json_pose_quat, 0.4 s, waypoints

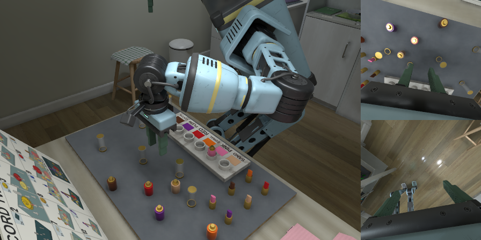R 438 -345 246, 0 0 -100, 0 -100 0, 110. L 407 563 126, -1 -1 -100, 57 -82 0, 38. Base. Camera 384 1123 614, -5 -81 -59, -100 6 0
{"right": {"position": [0.438, -0.345, 0.246], "rotation": [0.000, 1.000, 0.000, 0.000], "gripper": 0.110}, "left": {"position": [0.407, 0.563, 0.126], "rotation": [0.002, 0.954, 0.301, -0.008], "gripper": 0.038}, "base": [0.000, 0.000, 0.000]}

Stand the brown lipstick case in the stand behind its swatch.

{"left": {"position": [0.531, 0.602, 0.077], "rotation": [0.001, 0.954, 0.301, -0.004]}}
